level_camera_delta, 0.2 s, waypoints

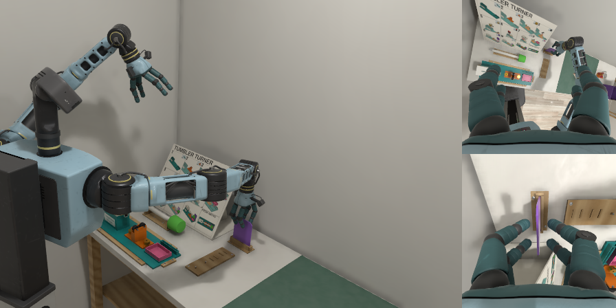R 104 806 1412, 0 100 1, -70 0 -72, 25, tips 19 -21 131, 19 21 131, -19 21 131, -19 -21 131. L -253 330 1436, 47 87 16, 81 -35 -47, 112, tips 19 66 131, 19 -66 131, -19 -66 131, -19 66 131. Base. Camera 1697, 2 35 94, 100 -7 0

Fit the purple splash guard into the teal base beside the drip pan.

R500504500500500500501t500499500i500501500m500500500r500500500 L500500500500500500500 B500500500
